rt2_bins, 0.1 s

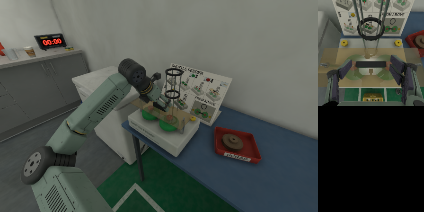R 721 -189 158, 31 -49 -82, -84 -54 0, 97. Base. Camera 239 -27 515, 76 -25 -59, -31 -95 0

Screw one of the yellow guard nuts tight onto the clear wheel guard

0 125 123 136 129 131 130 135 128 128 128
